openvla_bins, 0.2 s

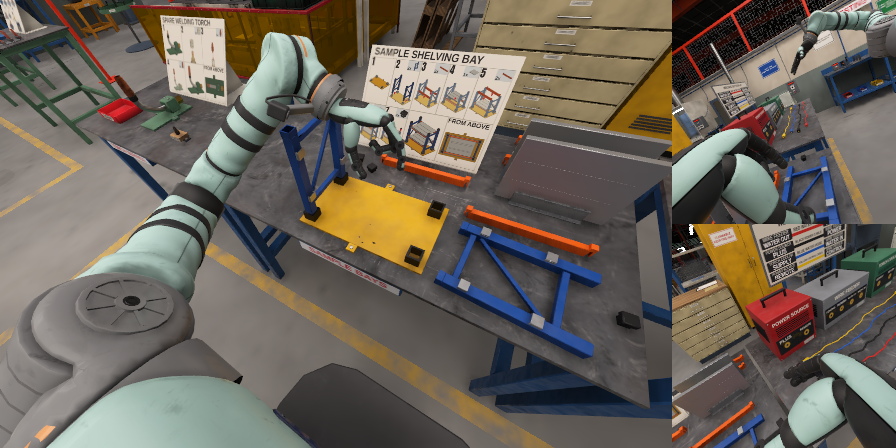R 457 58 50, -25 -25 94, 96 4 27, 81, tips 13 -10 103, 18 89 104, 3 90 105. L 69 -87 381, 32 85 41, -89 12 44, 31, tips 13 -9 105, 13 -69 105, 5 -37 62. Base. Head 32 43. Camera 1294, -11 -60 -80

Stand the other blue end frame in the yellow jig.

128 128 128 128 128 128 255 128 128 128 128 128 128 128 128 128 128 128 128 128 128 128 98 128 128 128 128 128 128 128 128 128 118 105 128 128 128
